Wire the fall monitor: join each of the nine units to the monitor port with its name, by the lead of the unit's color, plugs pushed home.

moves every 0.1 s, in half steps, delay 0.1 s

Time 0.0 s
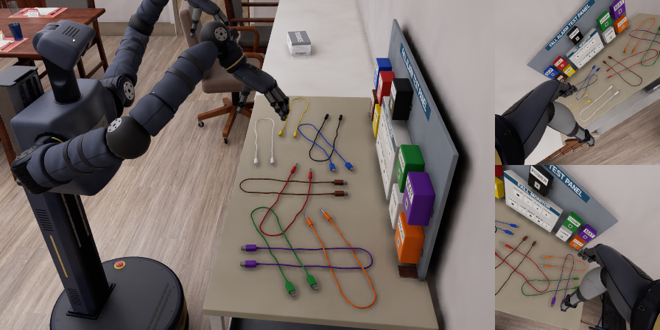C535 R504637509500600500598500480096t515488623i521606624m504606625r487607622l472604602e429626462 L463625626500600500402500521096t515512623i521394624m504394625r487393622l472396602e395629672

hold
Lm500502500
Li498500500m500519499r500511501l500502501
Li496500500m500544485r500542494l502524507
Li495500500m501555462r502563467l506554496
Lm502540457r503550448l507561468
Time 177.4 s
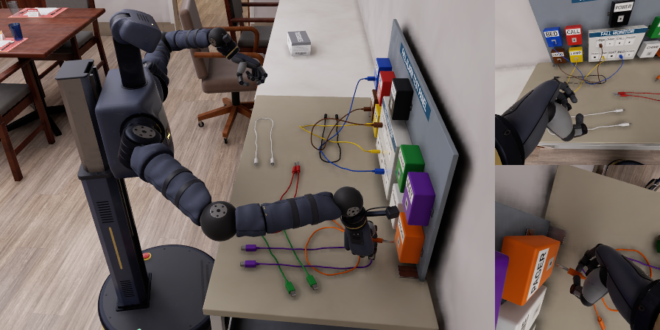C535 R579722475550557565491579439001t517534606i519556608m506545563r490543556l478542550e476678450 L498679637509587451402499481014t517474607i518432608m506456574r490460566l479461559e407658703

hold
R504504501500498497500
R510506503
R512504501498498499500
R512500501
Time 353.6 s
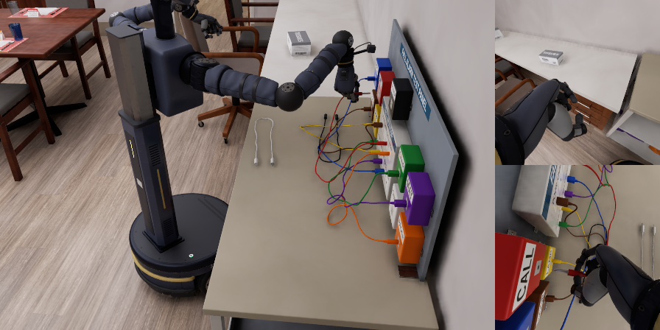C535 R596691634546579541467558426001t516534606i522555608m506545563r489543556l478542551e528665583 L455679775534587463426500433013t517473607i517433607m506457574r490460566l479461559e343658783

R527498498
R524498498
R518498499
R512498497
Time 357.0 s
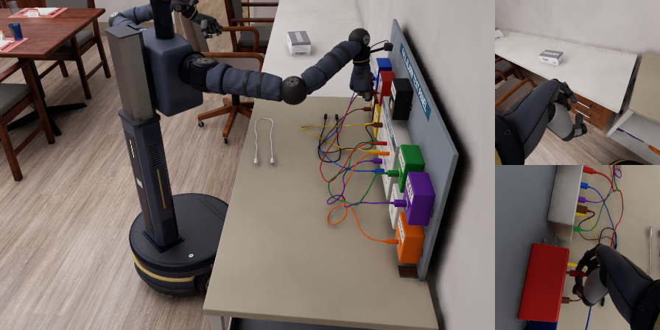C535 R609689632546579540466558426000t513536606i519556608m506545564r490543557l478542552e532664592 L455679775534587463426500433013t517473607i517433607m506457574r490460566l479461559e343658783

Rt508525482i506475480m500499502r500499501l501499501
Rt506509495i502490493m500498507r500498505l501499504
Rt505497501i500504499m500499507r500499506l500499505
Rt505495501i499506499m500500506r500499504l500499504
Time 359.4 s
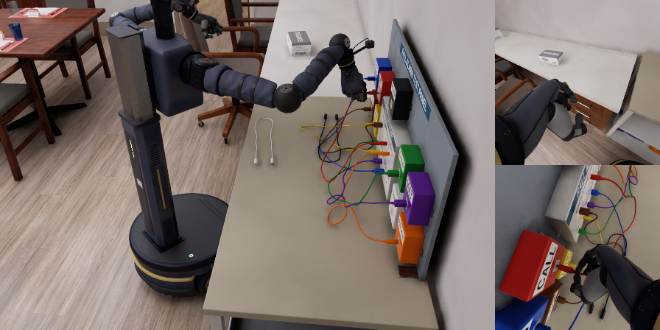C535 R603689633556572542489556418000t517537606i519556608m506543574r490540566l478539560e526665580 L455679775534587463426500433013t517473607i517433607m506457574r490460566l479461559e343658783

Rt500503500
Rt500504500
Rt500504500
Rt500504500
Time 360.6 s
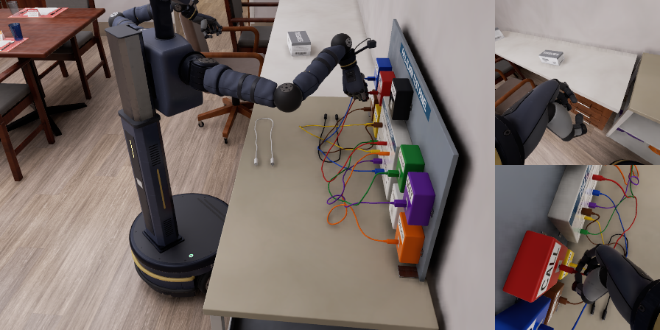C535 R605689633556572542489556418000t516540606i519556608m506544570r490540563l479540557e527665582 L455679775534587463426500433013t517473607i517433607m506457574r490460566l479461559e343658783

R517502498i501493496r500501499
R518504499t503508497i501492496
R520504500t504508496i501491495
R521504498
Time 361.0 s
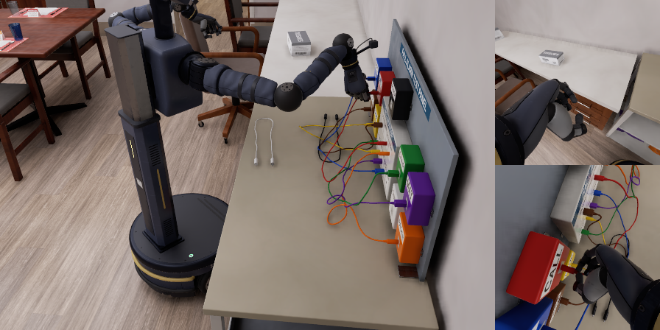C535 R606689633556572542489556418000t514541605i519556608m506544570r490541562l478540556e527665582 L455679775534586463426500433013t517473607i517433607m506457574r490460566l479461559e343658783

hold
Rt505509496i502489494
hold
Rt505510495i502488494m500500499r500500499l500500499
hold
R511502498t505512495i502487493
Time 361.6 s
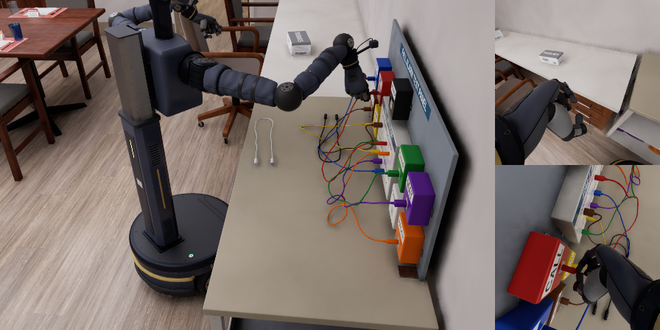C535 R606689633555572542489556418000t514541604i520556608m506544570r490541562l478540556e528665583 L455679775534586463426500433013t517473607i517433607m506457574r490460566l479461559e343658783

R508496499i498487492
R506498499500498500500t503506497i499491494m500500501r500500501l501500501
Rt503496500i500501498m500500502r500500502l501499502
R503500500t503489502i499508500m500500505r500500503l501499503
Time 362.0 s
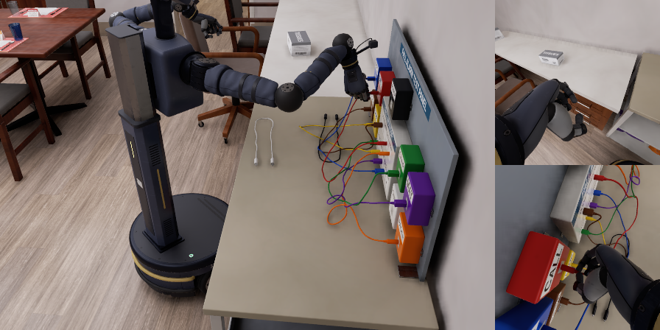C535 R606689633556572542489556418000t514542605i519556608m507544569r490541561l478540556e527665582 L456679775534587463426500433013t517473607i517433607m506457574r490460566l479461559e343658783

Rt502488503i498509500
Rt501491502r500500502l500500502
Rt500497500i499502500
Rr500499501
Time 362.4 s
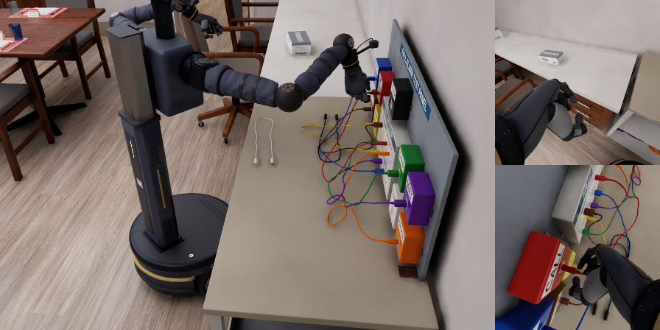C535 R606689633555572542489556418009t517530607i518565608m507543574r490541565l479539559e527665582 L456679775534587463426500433013t517473607i517433607m506457574r490460566l479461559e343658783

R496496499r500499501
R476480489
R451458479
R433442470
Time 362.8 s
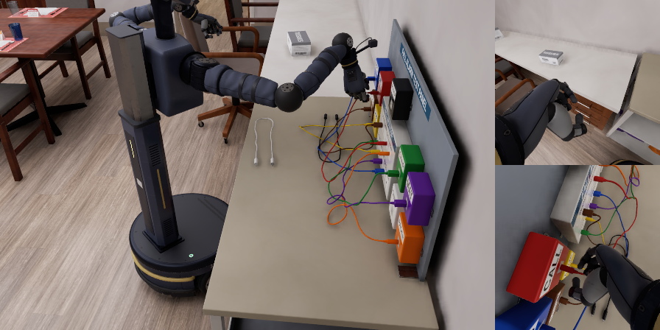C535 R604688632555572542490556418009t517529606i517565608m507543574r490540566l479539559e526664581 L456679775534587463426500433013t517473607i517433607m506457574r490460566l479461559e343658783

R431440469
R456464479
R485488494
hold
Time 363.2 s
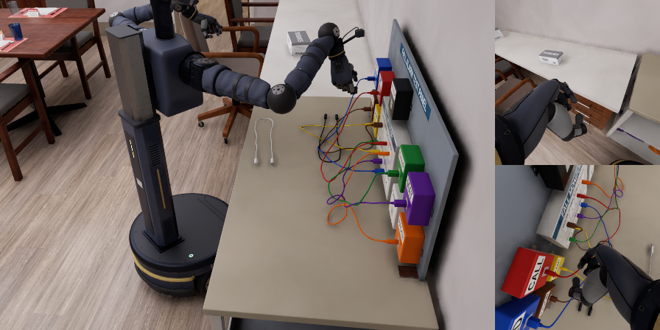C535 R591677626556572542490556418009t517529606i517565608m507543574r490540566l479539559e521661573 L455679775534587463426500433013t517473607i517433607m506457574r490460566l479461559e343658783

hold
B500500499
B500500494
B500500485
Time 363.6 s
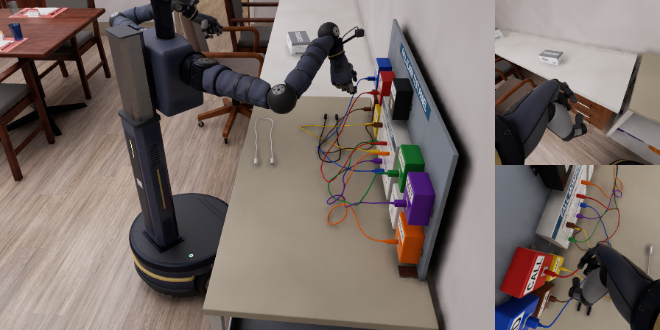C535 R591677626555572542489556418009t517529606i517565608m507543574r490540566l479539559e521661573 L456679775534587463426500433013t517473607i517433607m506457574r490460566l479461559e343658783

B500500474
R501502496 B500500464
L502500497 B500500455
B500500446
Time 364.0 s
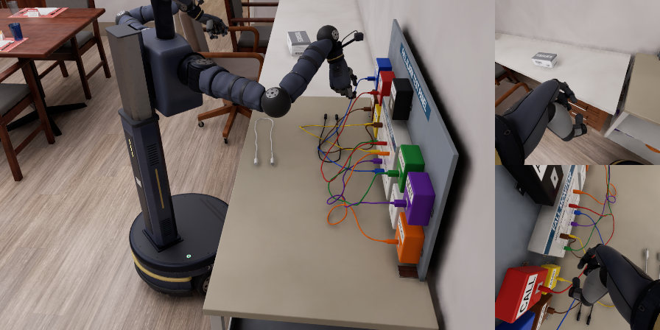C535 R589677613558572538484556419009t517529606i517565608m507543574r490540566l479539559e515661565 L464679772531587461422500438013t517473607i517433607m506457574r490460566l479461559e351658787

B500500439
R500500497 B500500433
B500500428
L501498498 B500500423
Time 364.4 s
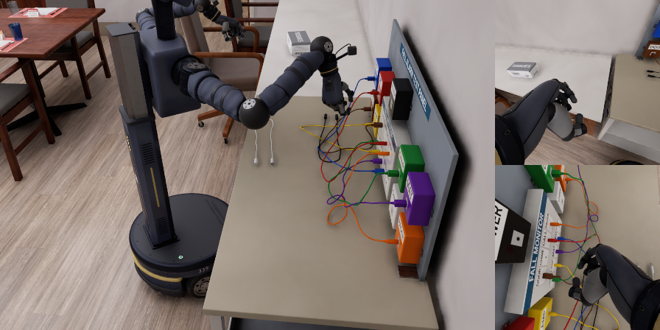C535 R578677582564572527469556423009t517529606i517565608m507543574r490540566l479539559e496661548 L483679760523587456412500453013t517473607i517433607m506457574r490460566l479461559e376658796

B500500421
B500500420
B500500421
B500500422
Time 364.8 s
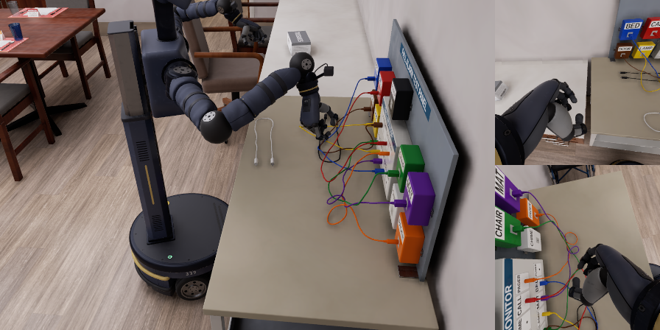C535 R555677544568572511452556432009t517529606i517565608m507543574r490540566l479539559e467661530 L505679739512587452403500475013t517473607i517433607m506457574r490460566l479461559e409658799

B500500425
B500500430
L499500502 B500500437
B500500444
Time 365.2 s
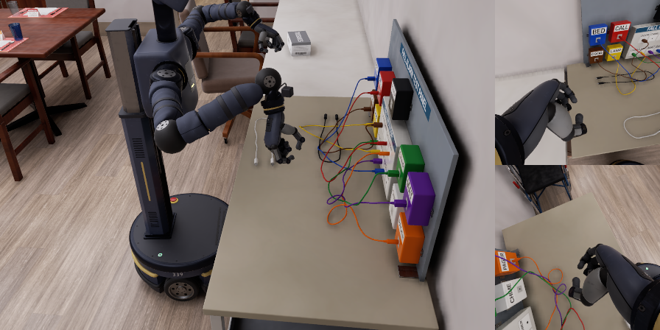C535 R525677513569572495438556445009t517529606i517565608m507543574r490540566l479539559e437661520 L521679715501587450400500498013t517473607i517433607m506457574r490460566l479461559e441658796

B500500452
B500500461
R502500501 B500500470
R503498502 L500500503 B500500480
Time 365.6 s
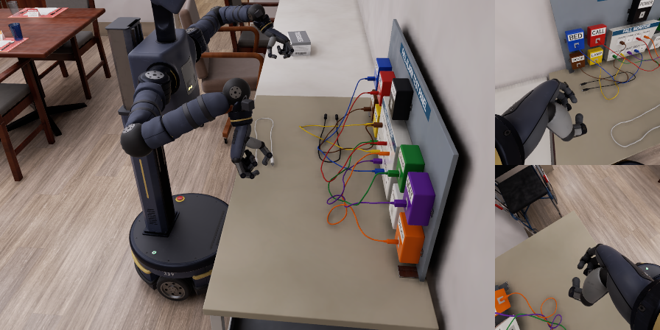C535 R502677498568572485431556455009t517529606i517565608m507543574r490540566l479539559e415661517 L528679698494587450401500513013t517473607i517433607m506457574r490460566l479461559e461658789

hold
R503498502 L499500504
hold
hold
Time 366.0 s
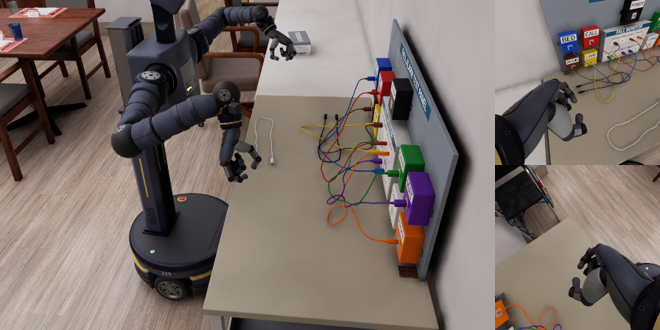C535 R496677495567572483429556457009t517529606i517565608m507543574r490540566l479539559e411661517 L529679694492587451401500516013t517473607i517433607m506457574r490460566l479461559e465658787

hold
Rt500497500i500502500
Ri500503500
hold
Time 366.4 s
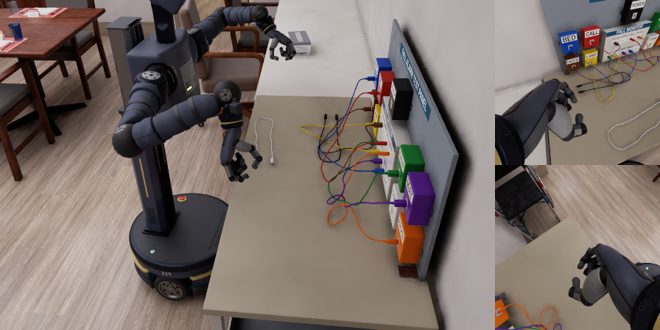C535 R497677495567572483429556457010t517529606i517565608m507543574r490540566l479539559e411661517 L529679694492587451401500516013t517473607i517433607m506457574r490460566l479461559e465658787

hold
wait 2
R502500501
R508506509503500500500
R520516523507498500500
